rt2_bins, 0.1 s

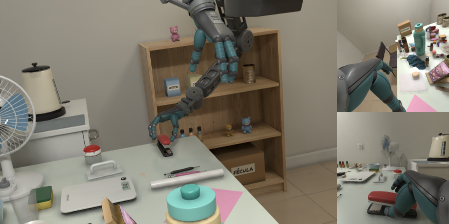R 352 -112 72, 34 58 -74, 94 -16 31, 52, tips 15 14 124, 21 80 125, 4 80 125, -13 81 122. L 312 458 405, 16 -6 -99, 41 -90 12, 96, tips 15 12 123, 23 -106 124, 6 -106 125, -10 -40 66. Base. Camera 567 1356 583, -16 -95 -27, -97 20 -11

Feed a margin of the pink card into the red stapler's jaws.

0 124 123 136 125 127 128 108 128 128 128 128 128 128 128 128 128 128 128 128 128 128 128 128 128 128 0 128 128 128 128 128 128 128 128 128 128 128 128 128 128 128
